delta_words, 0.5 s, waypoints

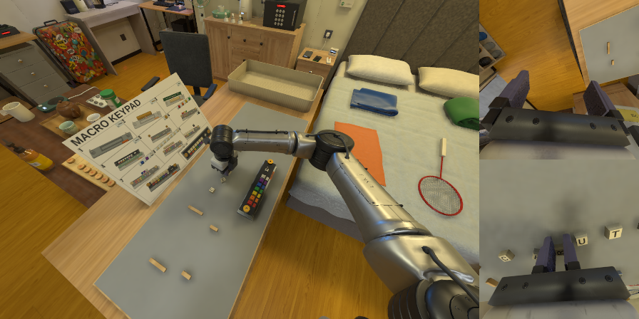R -54 545 343, 0 100 0, 56 0 83, 16. L -449 233 -108, 0 100 0, 87 0 50, 94. Base. Head -30 54. Camera 571, 0 81 58, 100 0 0

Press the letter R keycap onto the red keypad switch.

R right 8 up 52 near 11 cw 16 close 16 L right 0 B500500500 E501500
